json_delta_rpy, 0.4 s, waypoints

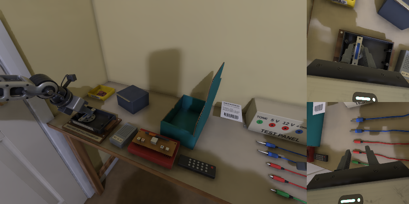R 479 -246 84, 43 42 -80, 34 -90 -28, 42. L 416 503 51, 51 2 -86, 3 -100 0, 30. Base. Head 26 36. Camera 119 39 445, 73 36 -59, 44 -90 0

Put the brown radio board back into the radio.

{"right": {"position": {"x": -0.1, "y": 0.0, "z": -0.1}}, "left": {"position": {"x": -14.3, "y": -25.7, "z": 45.7}, "grip": 0.28}, "base": {"forward": 0.1, "left": 0.0, "turn_left": 0.0}}
